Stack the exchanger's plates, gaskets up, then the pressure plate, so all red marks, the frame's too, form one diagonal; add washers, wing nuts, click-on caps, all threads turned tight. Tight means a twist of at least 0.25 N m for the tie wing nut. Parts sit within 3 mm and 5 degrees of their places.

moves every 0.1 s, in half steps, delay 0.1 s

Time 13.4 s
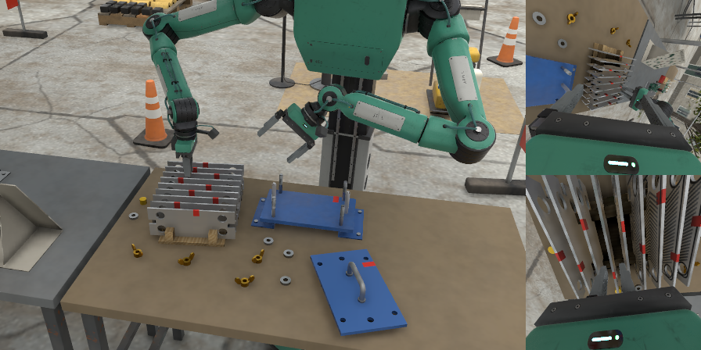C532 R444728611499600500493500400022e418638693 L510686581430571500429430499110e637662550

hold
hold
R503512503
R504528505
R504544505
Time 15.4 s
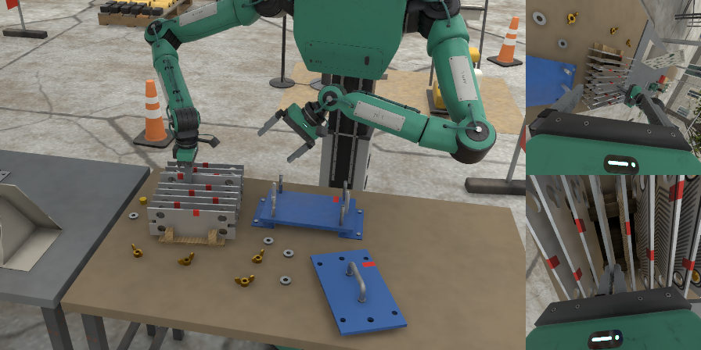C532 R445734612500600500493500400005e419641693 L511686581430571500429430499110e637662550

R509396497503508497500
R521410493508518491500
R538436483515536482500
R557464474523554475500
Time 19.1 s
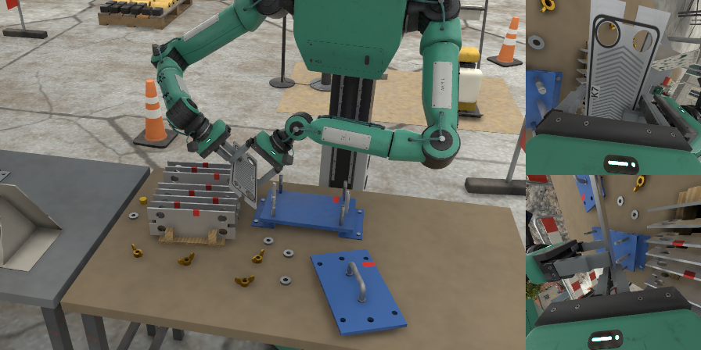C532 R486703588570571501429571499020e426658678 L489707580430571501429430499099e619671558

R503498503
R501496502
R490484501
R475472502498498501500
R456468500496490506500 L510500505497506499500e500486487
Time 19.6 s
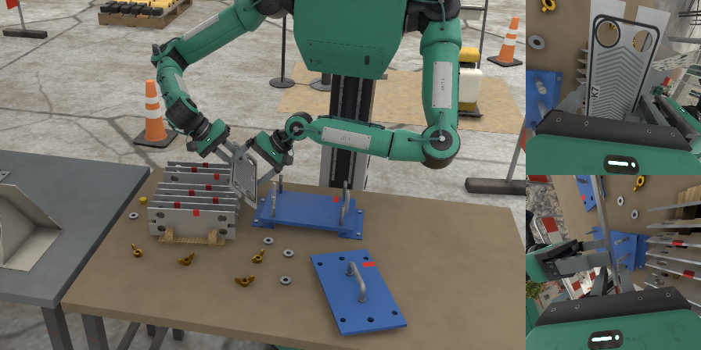C532 R485702588571571501429571500022e425657678 L489707580430571501429430499099e619671558

R442474499491478510500 L518504509494514496500
R440502493483460518500 L537510515488532489500
R444536490476442527500 L555518525479552482500
R445554487471430533500 L572522530473566477500
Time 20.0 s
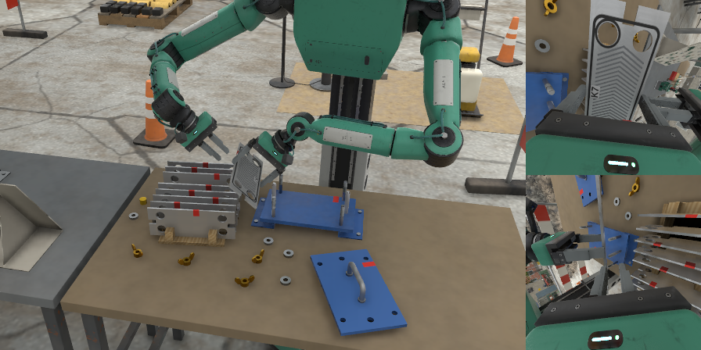C532 R473699588565576507426565483022e423654676 L493709582433574505427433511099e620666554

R442560486469426534500 L581526532471572476500e496418451
R440560485470426536500 L586528534470576474500e488420458
R439560483468426536500 L586528534470576474500e479426465
R438556481467424534500 L585528532470576474500
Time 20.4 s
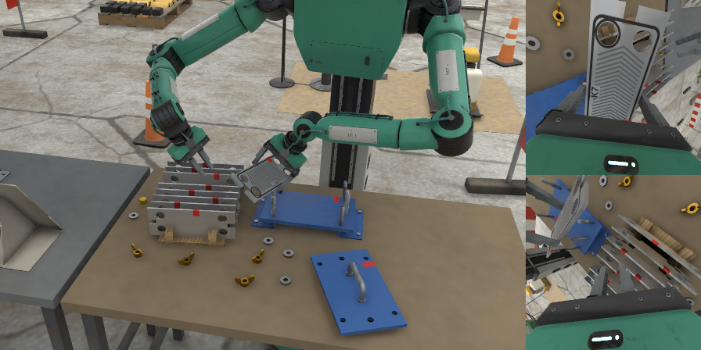C532 R461711584539590517436540435022e424655667 L508715588452586518435452559099e620651544

R440556480467426534500 L584528530468576473500
R445550481471432533500 L586526528468576473500
R454544482474440530500 L585526526469574472500e452450491
R470528487481460519500 L580524523473570476500e448456497
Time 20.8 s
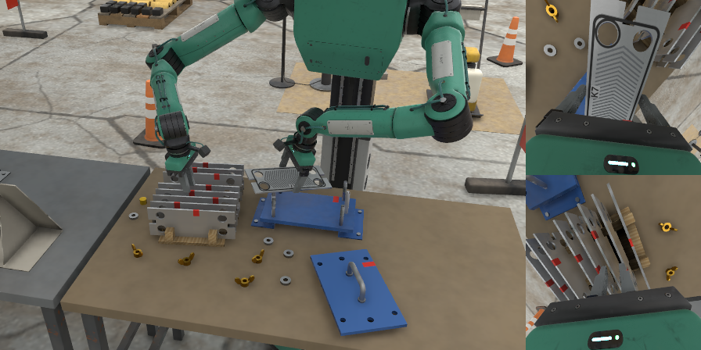C532 R448723580510599508474511404022e424655666 L526721594479597515472479594099e614639540

R485514494489478510500 L572520520473566477500
R496504499496492506500 L551514514480546484500
R500498500499496503500 L531506510488528489500
L515502506
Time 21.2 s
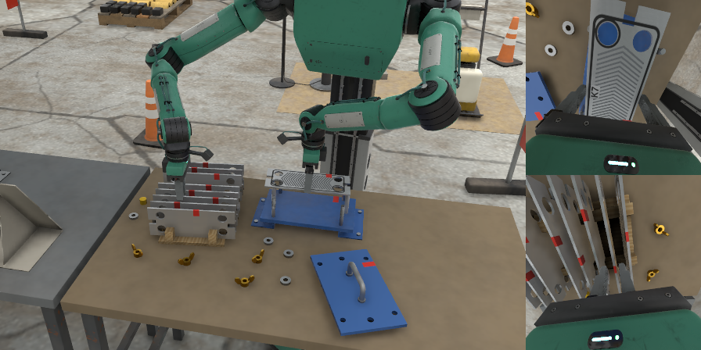C532 R443728578499600500494500400022e423654667 L540726598498600502514498599099e604632540

R504498501
hold
L503498501
R503500501 L503500501
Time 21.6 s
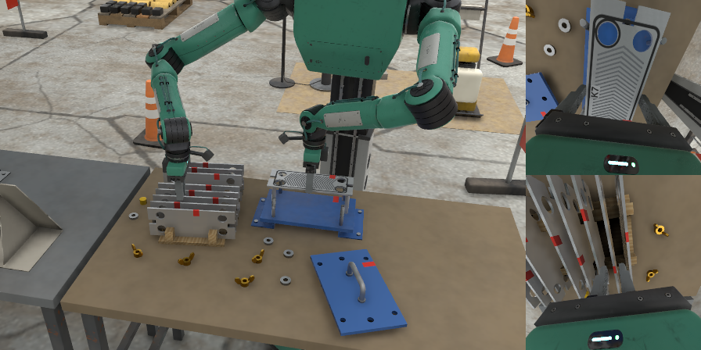C532 R443728578499600500494500400022e423654667 L541726598500600501518499598099e603632540

R500512500500502500500 L503508501
R500526500 L504518501500502500500
R502542499 L504524501
R502550499 L504524501
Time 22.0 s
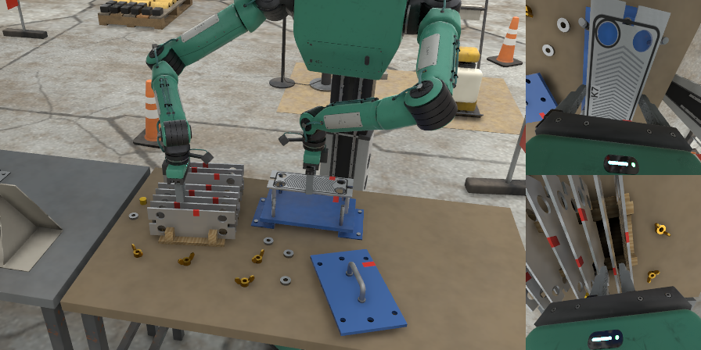C532 R443731578499600501494501400022e424655667 L541728598500600501519499598099e603633540

R503542501 L503526501
R503526503500500500478 L503532501
R503510501 L503544503
L503552503e492530513
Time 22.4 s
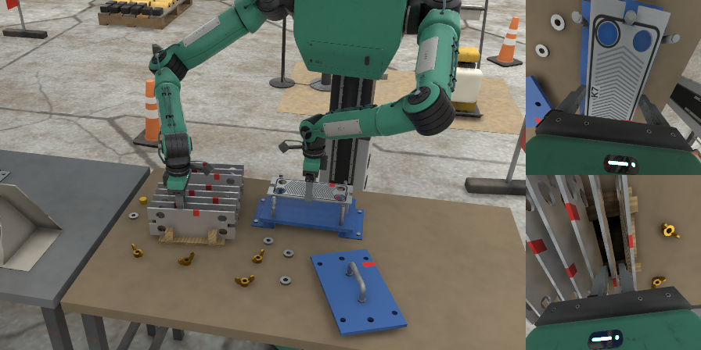C532 R443740578500600501494501400005e426659665 L541736598501600501519499598099e603639542

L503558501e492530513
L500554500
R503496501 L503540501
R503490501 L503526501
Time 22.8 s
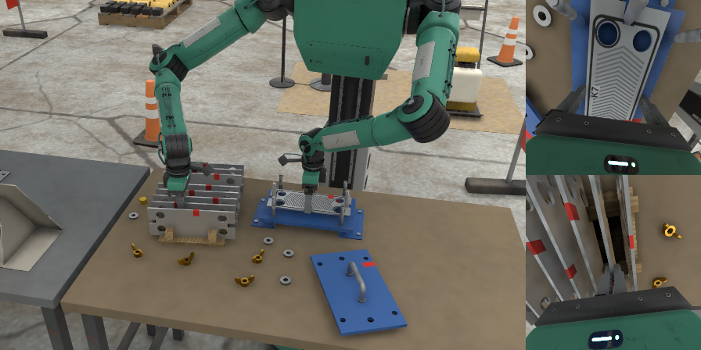C532 R443740578500600501494501400005e426659665 L541747598501600501519499598099e602644545

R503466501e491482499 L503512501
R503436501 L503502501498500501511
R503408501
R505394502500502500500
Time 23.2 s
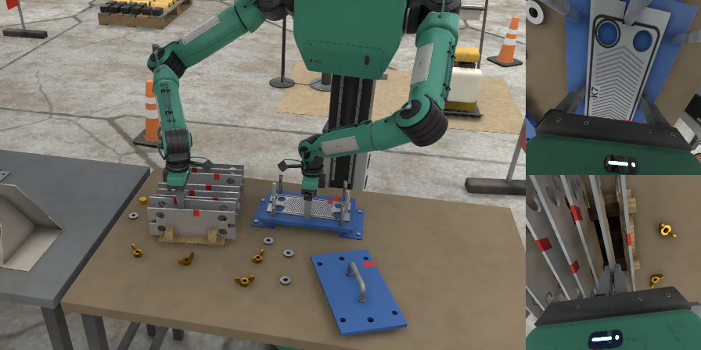C532 R442734578499600501494501400005e425656666 L541750598500600500519500598110e601646546

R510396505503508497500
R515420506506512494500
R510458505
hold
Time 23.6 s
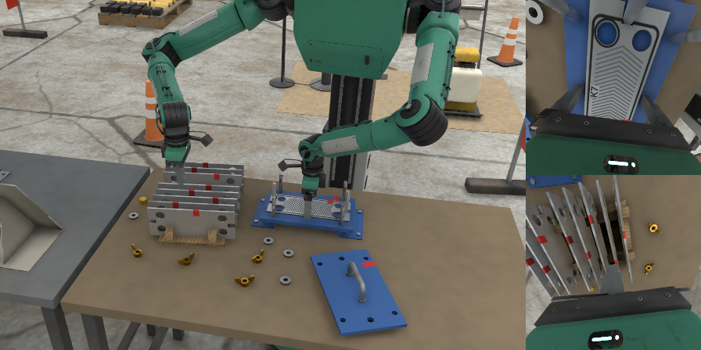C532 R444714578501600502489502401000e421649667 L541750598500600500519500598110e601646546

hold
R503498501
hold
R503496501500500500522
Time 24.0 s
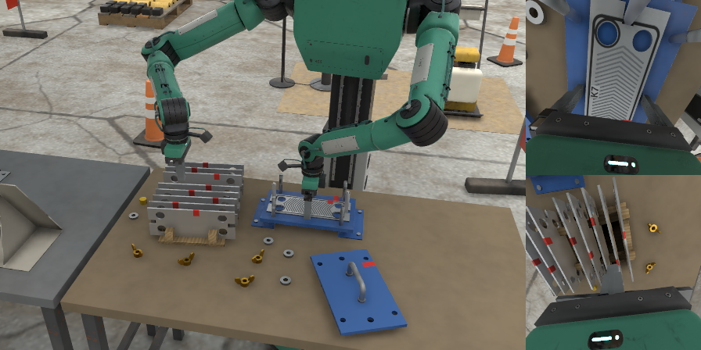C532 R444712578502600503488503401000e421649667 L541750598500600500519500598110e601646546

R503502501 L503488501
R501512502499498503500 L503472501
R498526501 L503442501
R496538499499496503500 L503416501
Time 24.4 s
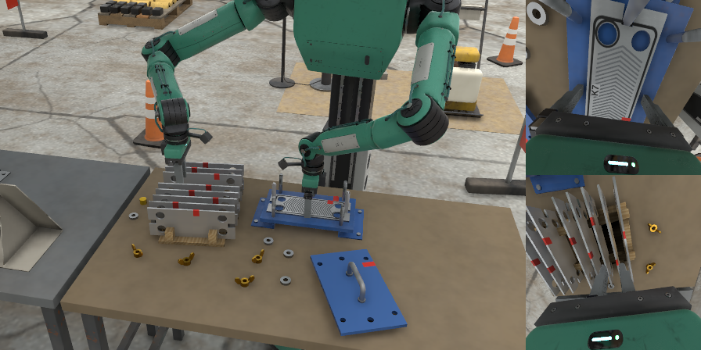C532 R444714578502600503488503401022e421649667 L541748598500600500519500598110e602645545

R493548498497494503500 L503410501e503442478
R493550498497494503500 L501422502e498446482
R494540500497496503500 L501446504
R498526501 L503474503
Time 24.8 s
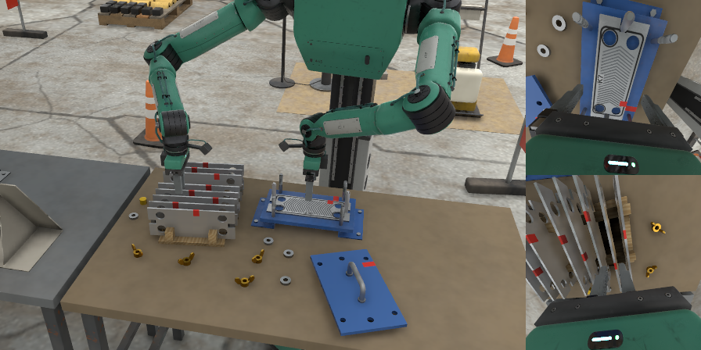C532 R442723578500600502492502400022e423652667 L541731598500600500519500598110e602634541

R500512500498498501500
hold
hold
L503498501
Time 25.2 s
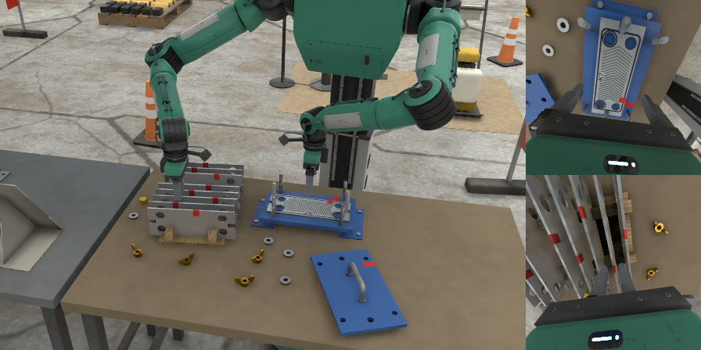C532 R441727577500600501493501400022e423654667 L541728598500600500519500598110e603632540

hold
hold
R503508501
R503522501
R503540501
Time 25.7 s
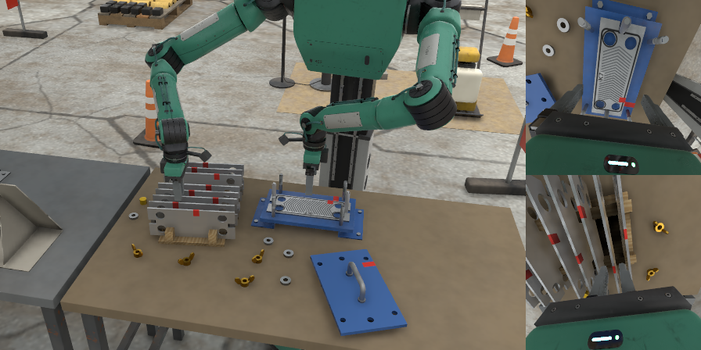C532 R441729577499600501493501400022e423654667 L541728598500600500519500598110e603632540

R501550502
R501546502
R503532501501500502478
R503516501
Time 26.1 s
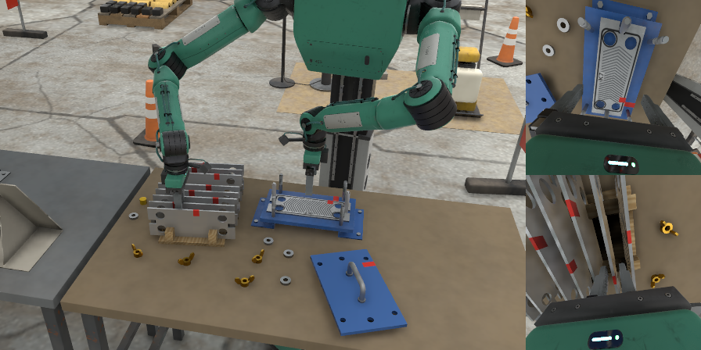C532 R441738578499600501493501400018e426657666 L541728598500600500519500598110e603632540

hold
hold
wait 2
R503502501498500501500
hold
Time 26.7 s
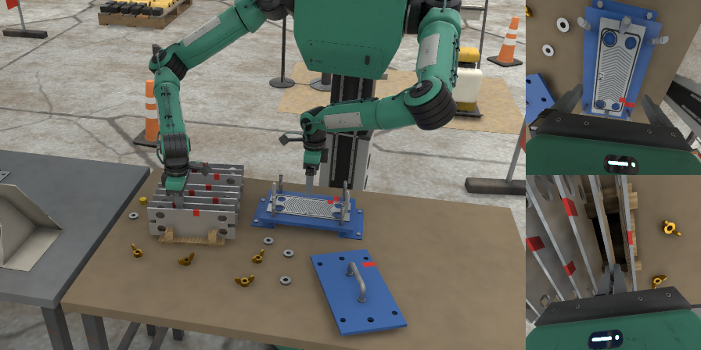C532 R441739578499600501493501400004e426658665 L541728598500600500519500598110e603632540

R503498501
R504478501
R504454501500500500500
R503418501
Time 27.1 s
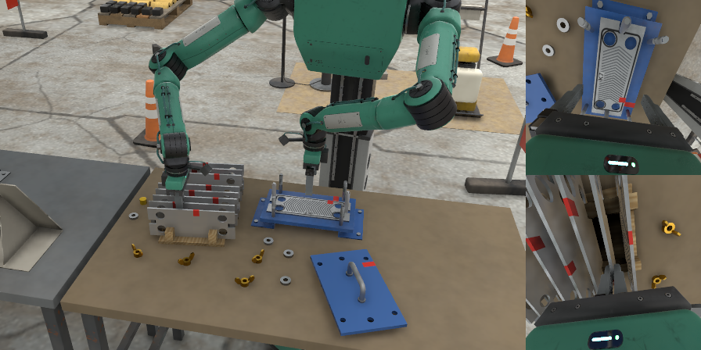C532 R441738578499600501493501400004e426658666 L541728598500600500519500598110e603632540

R503396503
R508390504501504497500
R517402507506512494500
R536428511512530485500
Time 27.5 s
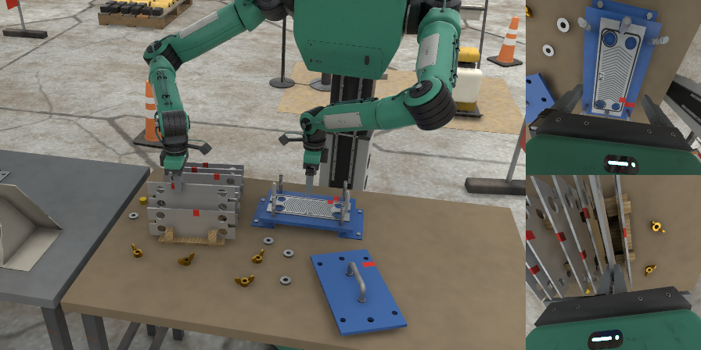C532 R442720578499600501492501400004e422651667 L541728598500600500519500598110e603632540

R556454517520548478500
R571474522526562472500 L497498499503496501500
R580484523529570469500 L493492498506488504500
R582488525531572466500 L477480493512470511500
